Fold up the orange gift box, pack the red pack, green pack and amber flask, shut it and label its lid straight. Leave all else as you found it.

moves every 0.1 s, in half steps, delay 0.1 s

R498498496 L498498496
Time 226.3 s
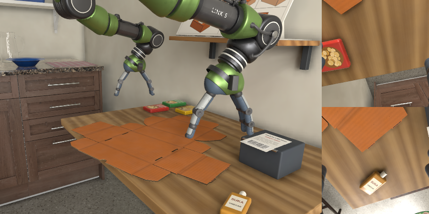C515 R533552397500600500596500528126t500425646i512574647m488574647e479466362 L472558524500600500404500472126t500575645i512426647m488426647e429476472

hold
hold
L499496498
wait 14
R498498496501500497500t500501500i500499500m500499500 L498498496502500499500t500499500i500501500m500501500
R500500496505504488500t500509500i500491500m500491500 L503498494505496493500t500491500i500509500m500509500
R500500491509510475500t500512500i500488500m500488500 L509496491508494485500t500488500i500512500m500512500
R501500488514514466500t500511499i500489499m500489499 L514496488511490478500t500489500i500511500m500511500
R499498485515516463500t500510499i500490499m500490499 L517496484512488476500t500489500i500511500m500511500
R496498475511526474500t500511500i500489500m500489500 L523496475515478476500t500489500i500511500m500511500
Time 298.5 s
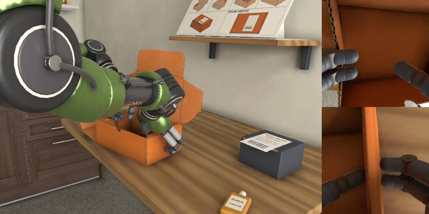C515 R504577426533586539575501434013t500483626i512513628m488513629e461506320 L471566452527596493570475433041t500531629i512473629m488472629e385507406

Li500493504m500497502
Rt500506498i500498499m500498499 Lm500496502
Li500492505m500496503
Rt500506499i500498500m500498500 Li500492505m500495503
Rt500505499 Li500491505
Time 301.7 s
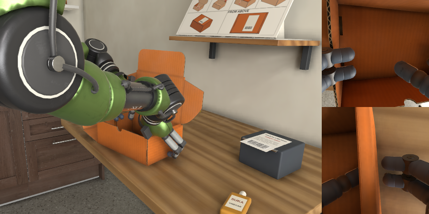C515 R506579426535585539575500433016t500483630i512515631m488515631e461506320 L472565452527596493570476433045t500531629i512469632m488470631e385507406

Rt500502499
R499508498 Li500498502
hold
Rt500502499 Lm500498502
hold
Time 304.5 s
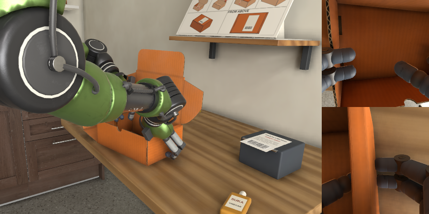C515 R506580426534586539575501434004t500485627i512507629m488507629e461507321 L471566452527596493570476433044t500531629i512469631m488470631e386507406

Li500499501
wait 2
L495518496
R499532503 Li500499501
hold
R500534504
hold
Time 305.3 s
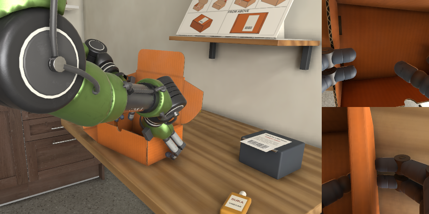C515 R506580426533586539575501434004t500485627i512507629m488507629e461507322 L471566452527596493570476433044t500531629i512470631m488470631e386507406

hold
hold
Li500499500
hold
R500536504
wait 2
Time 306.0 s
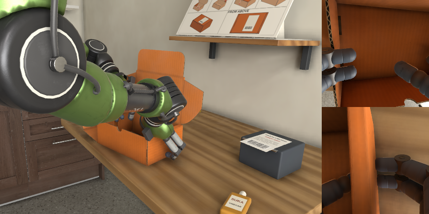C515 R506581426533586539575501434005t500486627i512507629m488507629e462507322 L471566452527596493570475433044t500531629i512470631m488471630e386507406

hold
R500538504 Lm500498502
hold
Lm500497502
R500540504
hold
Li500499501
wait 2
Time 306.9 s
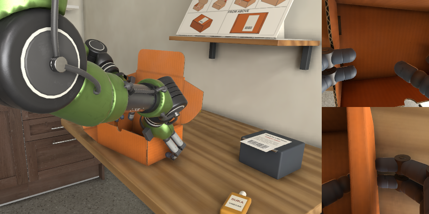C515 R506581426532586539575502434005t500486627i512507629m488507629e462507322 L472566452527596493569475432044t500531629i512470631m488471631e386507406

R499530503
R498520501502504490500 Lm500497502
R498512501
R498504501501506488500 Li500499501
R498504501496510484500
R498504501492512480500
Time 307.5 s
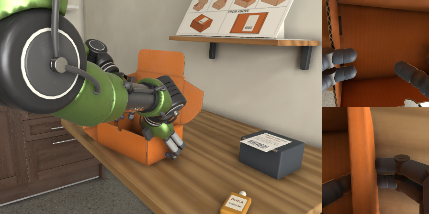C515 R506580426534586538575500433005t500485628i512507630m488507630e461507321 L472566452526596492570476433043t500531629i512471630m488470631e386507406

R498510501493512481500 Lm500497502
R498516501494510485500
R496524502
R498528501 L494518497
R498530501
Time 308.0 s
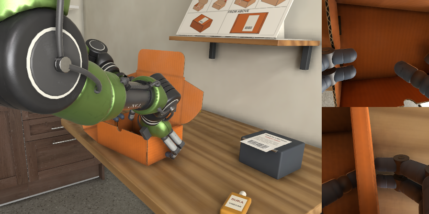C515 R506580426539586534572495431005t500484628i512506630m488506630e462507321 L472566452526596493570476433043t500531629i512471630m488470631e386507406

R498532501 Li500498501
R498532501
R498534501 Li500497502
hold
hold
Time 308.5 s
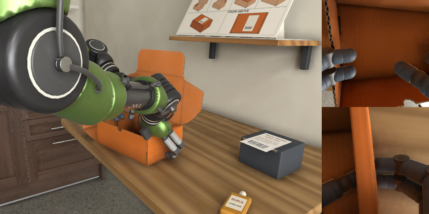C515 R506581426538586534572495431004t500485628i512506630m488506630e462507321 L472566452527596493570476433044t500531629i512470631m488470631e386507406

hold
hold
hold
R498528501 L474482516498498501500m500498502
R498524501 L454448537503498505500
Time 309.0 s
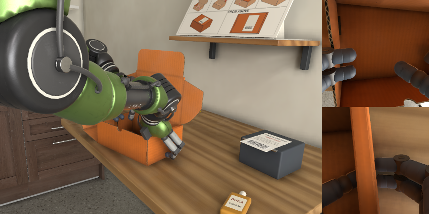C515 R506581426538586534572495431004t500485628i512506630m488506630e462507321 L472566452527596493570476433044t500531629i512470631m488470631e386507406

R498518501 L438416557506498508500
R498514501 L429404571509498509500i500501499m500501499
R500514500 L417428579509498504500m500502498
L406460588508498498500
L394490596507500492500i500501499
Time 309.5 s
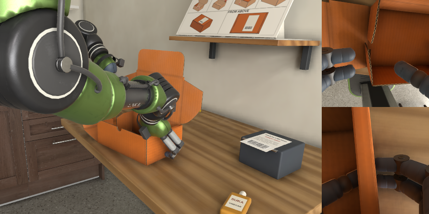C515 R506580426539586533572494431005t500485628i512506630m488506630e462507321 L459552463523597497571481433045t500531629i512469631m488469631e385507406

R500514500 L390508600507502487500
L388522601509502486500
L390532600509500486500
L394540600511500487500
L401550595512500489500
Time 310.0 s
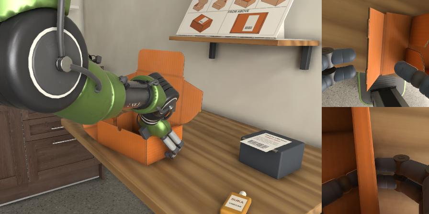C515 R506580426539586533572494431005t500484628i512506630m488506630e462507321 L438554483531595502569478431044t500531629i512470631m488470631e384507410

L425576573511500492500
L452602546509500495500
L482620516505500497500
L504618495502500499500
L531586473498502496500
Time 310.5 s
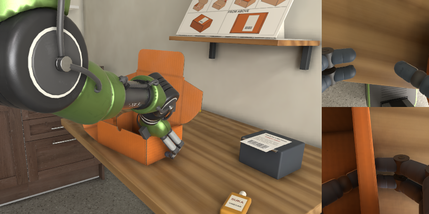C515 R506580426539586533572494431005t500484628i512506630m488506630e462507321 L427571494537593507568478430044t500531629i512470631m488470631e383506418

L552544453494504492500
L565498443488506486500
L569468442484508482500
L570452443480508479500
L569450442480508479500
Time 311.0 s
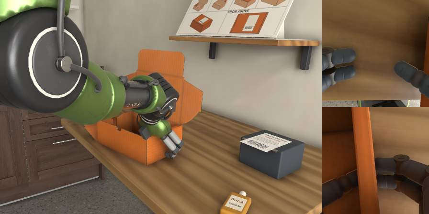C515 R506580426539586533572494431005t500484628i512506630m488506630e462507321 L437576485543590500564469429044t500531629i512470631m488470631e384506417

L571454438484508482500
L572456435486506487500
L570460432488504495500
L569462428489502501500t500501501
L571470424490502503500t500503502
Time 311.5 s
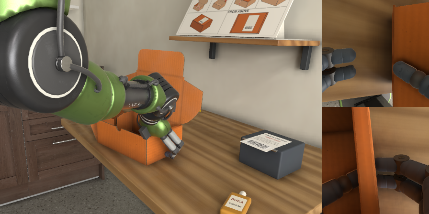C515 R506580426539586533572494431005t500484628i512506630m488506630e462507321 L451566473551585489558457431042t500529628i512470631m488470631e385507413

L573480424
L573500428496500502500t500504502
L568516435
L550522453
hold
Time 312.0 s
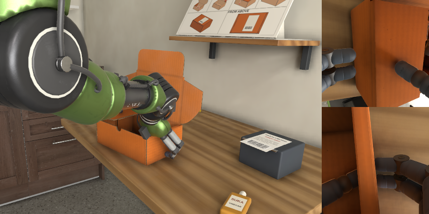C515 R506580426539586533572494431005t500484628i512506630m488506630e462507321 L464564459549586486558455432045t500532630i512470631m488470631e384507407

hold
Lt500501500i500501500m500501500
Lt500497499i500504499m500504499
hold
L502504499
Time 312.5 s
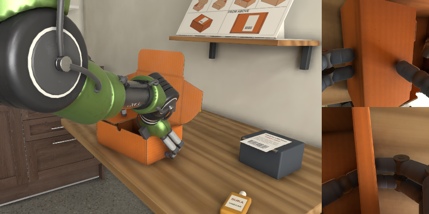C515 R506580426539586533572494431005t500484628i512506630m488506630e462507321 L467565457549586486558455432047t500532630i512469630m488469630e384507406

L502510499509498504500
L501518502518496509500m500504500
L501524502527494513500
L500526504530492514500
L501528506532490513500
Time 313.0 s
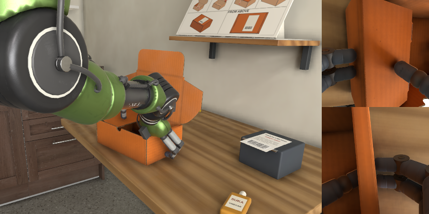C515 R506580426539586533572494431005t500484628i512506630m488506630e462507321 L467568458546589495561464430043t500530629i512471630m488471630e383507404

L500528509533490512500t500497499i500503500m500504500
L498528513534488509500
L497528515533488507500i500503500
L497528515535488507500t500498500m500502500
L497528515534488505500t500498500i500502500m500502500
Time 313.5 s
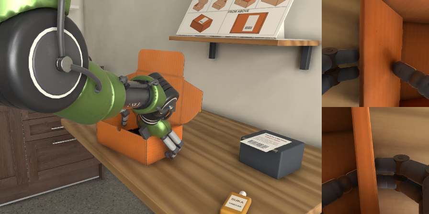C515 R506580426539586533572494430005t500484628i512506630m488506630e462507321 L466573460539591517568484429036t500528628i512475629m488475630e379507399

L498528517531490504500t500497500i500502500m500502500
L497530515526490502500
L499526512518494500500t500497500i500502501m500502500
Lt500497499i500502500
L498512505t500496499m500502499
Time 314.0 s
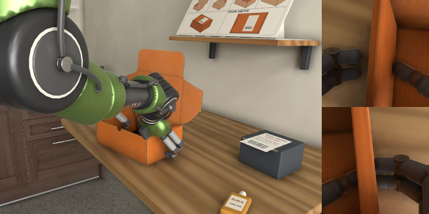C515 R506580426540586533572494430005t500484628i512506630m488506630e462507321 L466578463536586536573498432032t500527628i512477630m488477630e376507396

Lt500496499i500502499m500502499
Lt500495499i500503499m500503499
R501500502500500500500 L501500502t500495499i500503499
Lt500494499i500503500m500503500
Lt500494499i500503500m500503500
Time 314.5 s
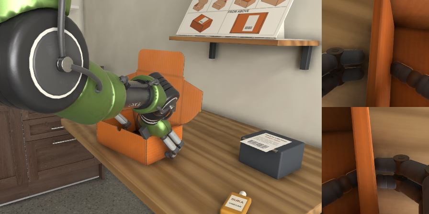C515 R506580426538587532572494431005t500484628i512506630m488506630e462507321 L466578463536586537573499432026t500524627i512481629m488480629e376507395

R500500500 Lt500493498i500504499m500504499
L496500500t500493498i500504499m500504499
Lt500493498
Li500503499m500504499
R500506496502502495500 L496504500502500499500t500493498i500503500
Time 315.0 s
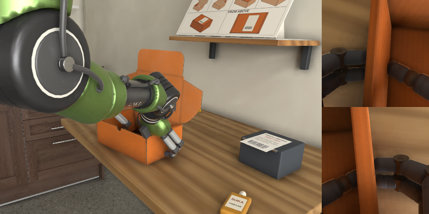C515 R506580427539586533572494431005t500484629i512506630m488506630e462507321 L466578463536586537573499432020t500520627i512484629m488484629e375507395

R499512494502504490500 L495512503504498498500i500504499
R499516494501504488500 L493516504t500493497
R498516492501504488500t500508496
Lt500494498i500503500m500503500
Lt500494498m500503500
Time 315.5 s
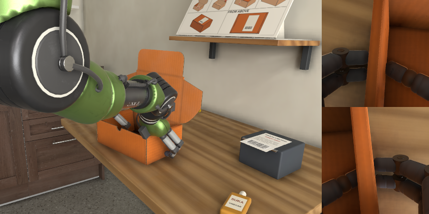C515 R506580427541585532571492430005t500483629i512505630m488505630e462507321 L466579464536585539574500432016t500518627i512486628m488485628e375507395

L496510500i500503500m500503500
Lt500494498i500503499m500504499
Li500504499
L496510500501502497500
hold
